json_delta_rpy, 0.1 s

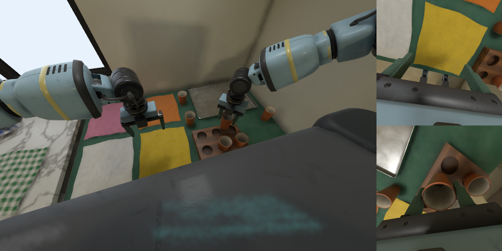R 423 -308 132, -1 -1 -100, -73 -68 1, 59. L 429 52 190, 0 0 -100, 0 -100 0, 110. Base. Camera 118 -21 605, 56 -17 -81, -29 -96 0

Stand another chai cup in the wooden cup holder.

{"right": {"position": {"x": -1.4, "y": 9.6, "z": -3.7}, "grip": 0.51}}
